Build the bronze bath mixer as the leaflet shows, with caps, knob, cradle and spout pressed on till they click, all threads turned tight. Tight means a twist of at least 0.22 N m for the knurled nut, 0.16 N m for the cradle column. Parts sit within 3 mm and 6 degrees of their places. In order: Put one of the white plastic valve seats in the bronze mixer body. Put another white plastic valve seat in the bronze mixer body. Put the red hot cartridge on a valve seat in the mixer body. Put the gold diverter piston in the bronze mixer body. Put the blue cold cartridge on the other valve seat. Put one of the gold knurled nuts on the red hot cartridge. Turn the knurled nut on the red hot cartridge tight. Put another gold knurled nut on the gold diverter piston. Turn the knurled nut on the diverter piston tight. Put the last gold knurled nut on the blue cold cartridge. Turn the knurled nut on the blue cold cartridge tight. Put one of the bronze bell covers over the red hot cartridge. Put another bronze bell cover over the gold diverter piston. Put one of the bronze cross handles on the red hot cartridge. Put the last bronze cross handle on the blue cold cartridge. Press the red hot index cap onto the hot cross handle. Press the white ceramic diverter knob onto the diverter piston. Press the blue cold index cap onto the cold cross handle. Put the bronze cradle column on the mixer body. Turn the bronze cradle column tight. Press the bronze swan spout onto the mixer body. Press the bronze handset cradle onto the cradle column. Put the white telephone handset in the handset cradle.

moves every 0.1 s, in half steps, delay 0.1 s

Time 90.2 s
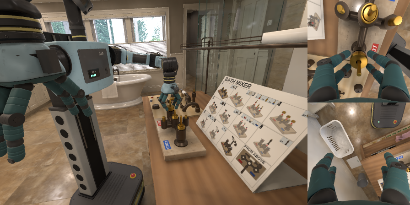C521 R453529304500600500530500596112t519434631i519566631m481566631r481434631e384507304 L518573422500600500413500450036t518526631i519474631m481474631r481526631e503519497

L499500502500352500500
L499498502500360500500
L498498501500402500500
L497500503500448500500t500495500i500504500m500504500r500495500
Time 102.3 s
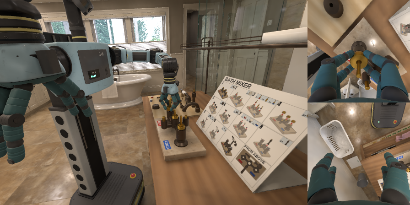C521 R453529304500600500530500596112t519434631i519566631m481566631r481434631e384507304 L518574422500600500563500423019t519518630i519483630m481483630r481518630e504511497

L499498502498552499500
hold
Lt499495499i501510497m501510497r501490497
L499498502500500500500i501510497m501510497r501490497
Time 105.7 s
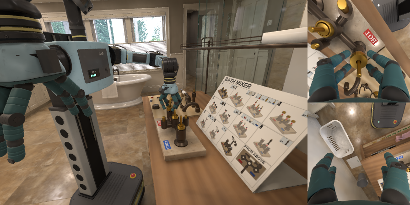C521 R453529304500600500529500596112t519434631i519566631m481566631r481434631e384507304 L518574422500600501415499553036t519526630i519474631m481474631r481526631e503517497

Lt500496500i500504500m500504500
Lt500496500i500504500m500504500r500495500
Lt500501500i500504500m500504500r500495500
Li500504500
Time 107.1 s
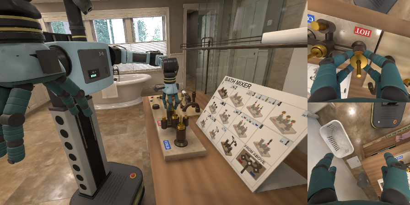C521 R453529304500600500530500596112t519434631i519566631m481566631r481434631e384507304 L518574422500600500487500599020t519518630i519481630m481483630r481517630e503515497

L497498503500636500500
L497498503500636500500i500515494
L497498503500636500500
L497500503500636500500
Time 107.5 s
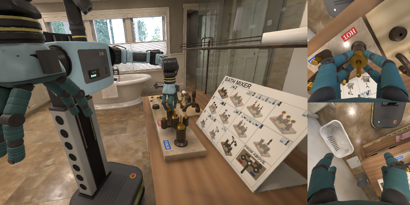C521 R453529304500600500530500596112t519434631i519566631m481566631r481434631e384507304 L518574422500600500563500578020t519518630i519482630m481483630r481517630e504514497

L499500504500634500500e501492496
L499498504498634499500
L499498504498636499500
L499498504498636499500
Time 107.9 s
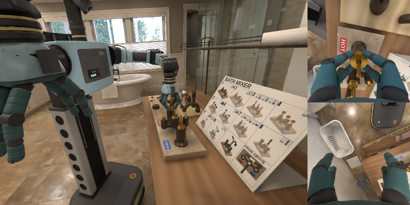C521 R453529304500600500530500596112t519434631i519566631m481566631r481434631e384506304 L518574421500600500600500509019t519517630i519482630m481483630r481517630e504513497

L499498504500630500500e502490499
L499498504501592498500
hold
L499498504500518500500
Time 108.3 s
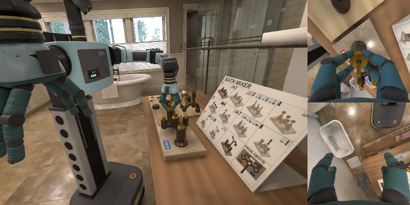C521 R453529304500600500530500596112t519434631i519566631m481566631r481434631e384507304 L518574421500600500584500445018t520516630i519481630m481484630r481518631e504511497

L499498504500506500500i500516494r500483493
hold
Lt499495498i500512495m500510496r500487495
Lt499498500i500504499m500503499r500495499
Lt500501500i500499500m500499500r500501500
Lt499503500i500497500m500497500r500503500
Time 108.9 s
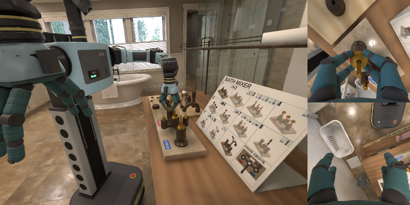C521 R453529304500600500530500596112t519434631i519566631m481566631r481434631e384507304 L518574421500600500582500443019t521516630i519481630m481484630r481519631e504511497

Lt499505500i500495500m500495500r500505500
Lt499510500i500492500m500491500r500507499
Lt498511501i500494501m500490501r500507500
L499500502i500497500m500491501r500504500
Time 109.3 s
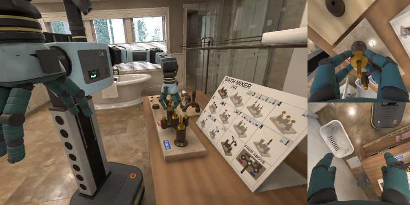C521 R453529304500600500530500596112t519434631i519566631m481566631r481434631e384507304 L518574422500600500581500442032t520523630i519475631m481477630r481525631e504511497

L499498502t498502501m500497501
L499484502
L499470504t500498500
L503454511t500499500
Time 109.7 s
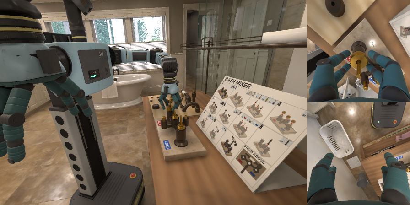C521 R453529304500600500530500596112t519434631i519566631m481566631r481434631e384507304 L518573422500600500581500442038t518528631i519473631m481472631r481527631e504511497

L510452525500498500500
L522468558500488500500
L532492589500472500500
L542512615500450500500
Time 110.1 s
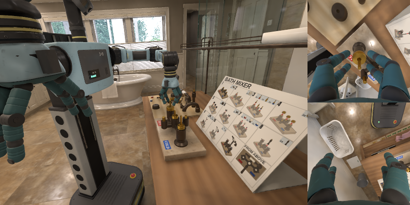C521 R453529304500600500530500596112t519434631i519566631m481566631r481434631e384507304 L520566427500600500583500445037t519527631i519473631m481473631r481527631e502508504

L541522625500432500500e461502591
L533524623500420500500e456502586
L525522614502416501500e458502574
L519520607502414501500e458502565
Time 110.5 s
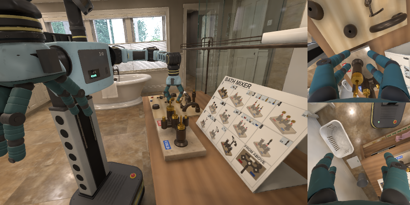C521 R453528304500600500529500596112t519434631i519566631m481566631r481434631e384506304 L527570448500600499598500482037t519527631i519473631m481473631r481527631e495509520

L514520603502414501500e457500559
L509516600500414500500
L503518596500414500500
L501518596500414500500
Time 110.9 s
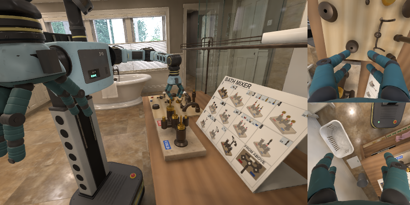C521 R453529304500600500530500596112t519434631i519566631m481566631r481434631e384507304 L530573465500600499594500533037t519527631i519473631m481473631r481527631e486509530

L499520595502414501500
L501522596502414501500
L503524596502414501500
L507526599500414500500
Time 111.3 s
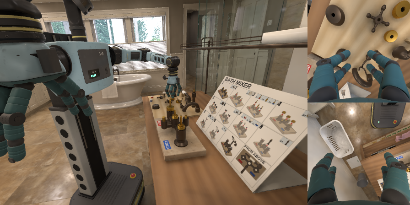C521 R453529304500600500530500596112t519434631i519566631m481566631r481434631e384507304 L530577482500600500565500576037t519527631i519473631m481473631r481527631e478509538

L507528603500414500500
L509530612500414500500
L509534620502418501500
L508536624502428499500
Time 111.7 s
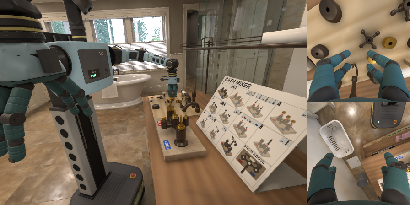C521 R453529304500600500530500596112t519434631i519566631m481566631r481434631e384507304 L532582500500600499519501598037t519527631i519473631m481473631r481527631e470509543

L505536621502444499500
L503528598501466498500
L500520568
L499510535
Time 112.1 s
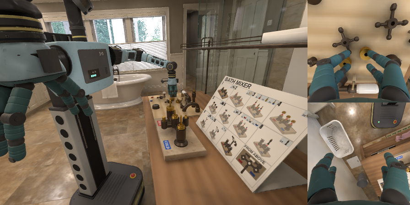C521 R453528304500600500530500596112t519434631i519566631m481566631r481434631e384507304 L533588520500600499487501599037t519527631i519473631m481473631r481527631e465508546

L498504514502500501500
hold
hold
hold
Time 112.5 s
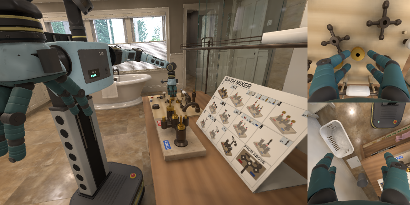C521 R453529304500600500530500596112t519434631i519566631m481566631r481434631e384507304 L533589523500600500487500599037t519527631i519473631m481473631r481527631e465508546

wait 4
L499498498
hold
hold
hold
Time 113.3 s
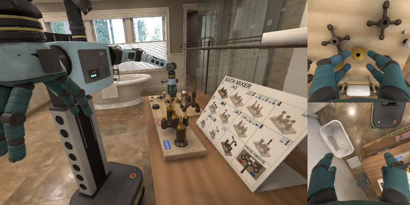C521 R453529304500600500530500596112t519434631i519566631m481566631r481434631e384507304 L533589522500600500487500599037t519527631i519473631m481473631r481527631e465508546

L498508499
L496518499
L496532499
L498538499
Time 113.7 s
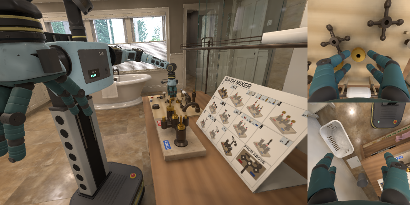C521 R453529304500600500530500596112t519434631i519566631m481566631r481434631e384507304 L533592522500600500487500599037t519527631i519473631m481473631r481527631e466509545

L498538499
L498530501
L498518499
hold
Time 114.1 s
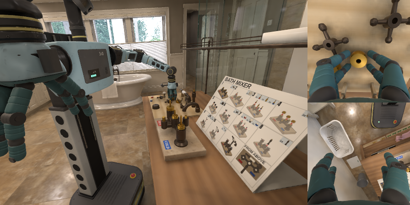C521 R453529304500600500530500596112t519434631i519566631m481566631r481434631e384507304 L533597522500600500487500599037t519527631i519473631m481473631r481527631e467510544

hold
Lt500495500i500505500m500505500r500495500
Li500510500r500490500
Lt500495500m500505500
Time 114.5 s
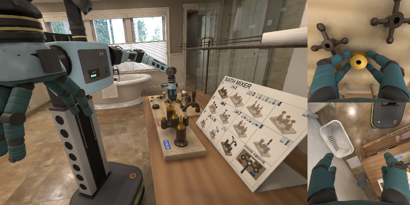C521 R453529304500600500530500596112t519434631i519566631m481566631r481434631e384507304 L533598522500600500487500599031t519524631i519477631m481475631r481524631e467510544

Lt500495500i500504500m500506500r500495500
Lt500495500i500499500m500505500r500501500
Lt500499500i500501500m500502500r500498500
Lt500496498i500510497m500508497r500490497
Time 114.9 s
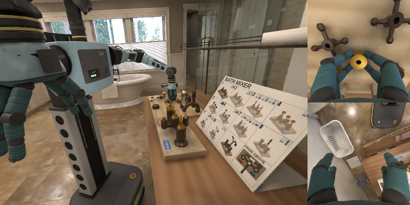C521 R453529304500600500530500596112t519434631i519566631m481566631r481434631e384507304 L533598522500600500487500599024t519520631i519479631m481479632r481521631e467510544

Lt500492496i500517494m500514494r500483494
Lt500489496i500519493m500518493r500481493
Lm500516494r500482493
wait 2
L498484499
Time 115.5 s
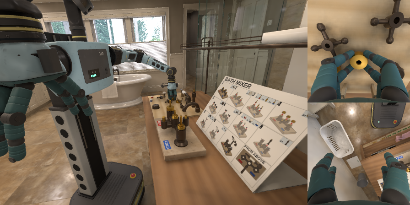C521 R453528304500600500530500596112t519434631i519566631m481566631r481434631e384507304 L533598522500600500487500599019t519518630i519482630m481482630r481518631e467510544

L499468496
L501448467500496500500
L504438431500488500500
L507432396500468500500
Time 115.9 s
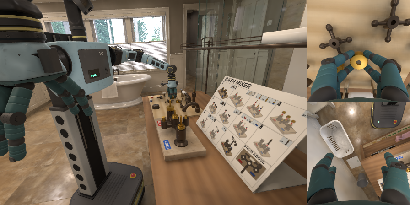C521 R453528304500600500530500596112t519434631i519566631m481566631r481434631e384507304 L533591517500600500484500599019t519518630i519482630m481482630r481518631e467509545

L508432378500448500500e541498480
L506436371500430500500e551494472
L503442372498420499500e555496465
L502450378498416499500
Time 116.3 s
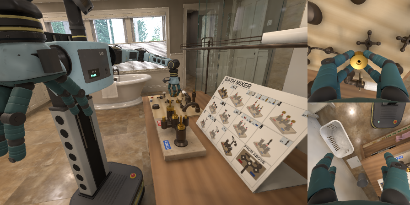C521 R453529304500600500530500596112t519434631i519566631m481566631r481434631e384507304 L535580496500600500450500587019t519518630i519482630m481482630r481518631e474508540

L502456385498414499500
L503462389498412499500
L502466393498412499500
L501470397498412499500
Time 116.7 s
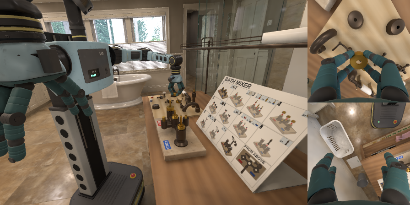C521 R453529304500600500530500596112t519434631i519566631m481566631r481434631e384507304 L535573476500600500414500550019t519518630i519482630m481482630r481518631e484509533

L500470399498412499500
L500472399498412499500e553498435
L498474398498412499500e549494434
L498478398498412499500e549490426
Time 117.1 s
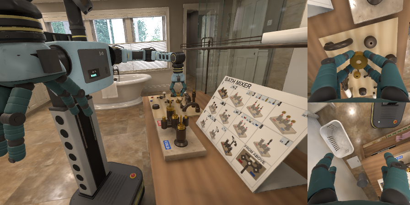C521 R453529304500600500530500596112t519434631i519566631m481566631r481434631e384507304 L536568458500600500400500500019t519518630i519482630m481482630r481518631e493509522

L497480396498412499500e542498426
L494480393498414499500e540500420
L488480389498414499500e538498413
L483482386498414499500
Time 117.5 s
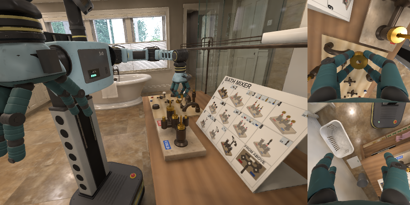C521 R453529304500600500530500596112t519434631i519566631m481566631r481434631e384507304 L535565439500600500413500451019t519518630i519482630m481482630r481518631e501508508

L476482382498412499500
L466484373498414499500
L457488368498420499500
L447492372498434499500
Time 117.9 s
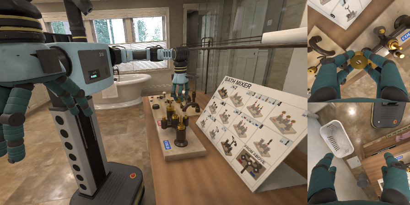C521 R453529304500600500530500596112t519434631i519566631m481566631r481434631e384507304 L530562417500600500448500414019t519518630i519482630m481482630r481518631e505508490

L444496384498452499500e500500399
L452498410498472499500e497496420
L463500438
L479502470t499493498i501517493m501514495r501482493
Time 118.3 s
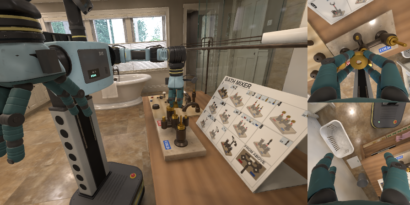C521 R453529304500600500529500596112t519434631i519566631m481566631r481434631e384507304 L522562399500600500468500405019t519518630i519482630m481482630r481518631e505508475

hold
hold
hold
hold
hold
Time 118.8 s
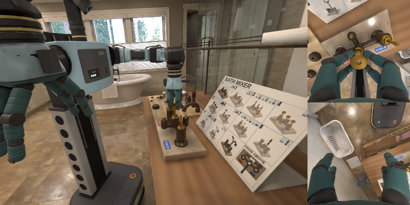C521 R453529304500600500530500596112t519434631i519566631m481566631r481434631e384507304 L521562398500600499469499405019t519518630i519483630m481482630r481518631e505508473

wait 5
L498498506
hold
hold
hold
hold
